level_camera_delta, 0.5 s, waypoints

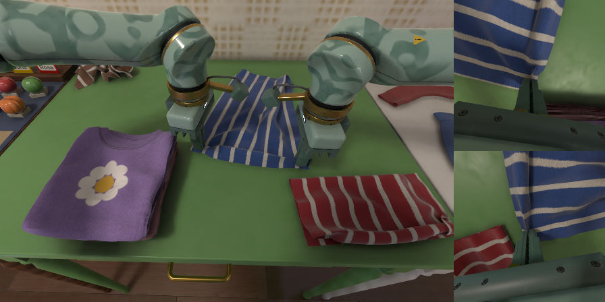R 152 339 264, 0 100 0, 5 0 100, 2. L -61 339 308, 1 100 1, -26 1 -97, 2. Base. Head 0 50. Camera 1159, 0 77 64, 100 0 0

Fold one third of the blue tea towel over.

R504423533504498505498 L498422516504491494498 B500500500
